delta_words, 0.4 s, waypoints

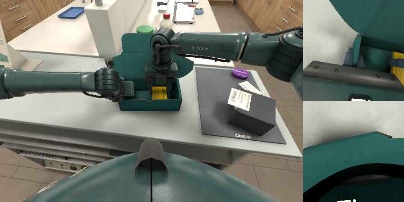R 32 408 394, -1 100 0, 100 1 0, 57. L -116 422 399, 0 81 58, 100 -1 0, 9. Base. Head 0 50. Camera 1347, 0 76 64, 100 0 0

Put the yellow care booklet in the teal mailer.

R down 22 away 4 tipaway 0 open 15 L down 1 tipaway 0 close 2 B500500500
